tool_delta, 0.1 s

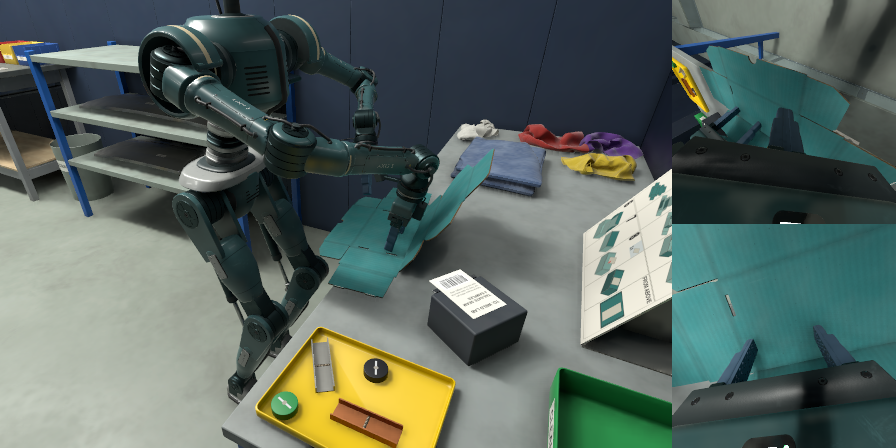R 144 524 832, -19 98 9, 42 0 91, 79. L 86 488 1023, 1 78 -62, 48 54 69, 0. Base. Camera 1341, 0 50 86, 100 0 0

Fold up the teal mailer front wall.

R501498510501501501501 L538472514489495503500 B500500500
